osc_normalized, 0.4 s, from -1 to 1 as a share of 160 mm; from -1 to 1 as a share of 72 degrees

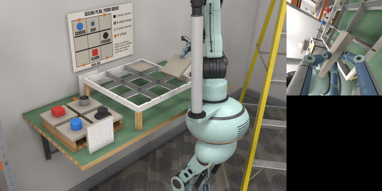R 252 -86 249, 2 88 -48, -5 -48 -88, 20, tips 0 -17 146, 15 10 145, -16 9 145. Base. Camera -790 1264 891, 63 -62 -47, -70 -72 0

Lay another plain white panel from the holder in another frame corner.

[-0.054, 0.052, -0.180, 0.023, -0.023, 0.019, 0.93, 0.000, 0.000, 0.000, 0.000, 0.000, 0.000, 0.000, 0.000, 0.000, 0.000, 0.000, 0.000]
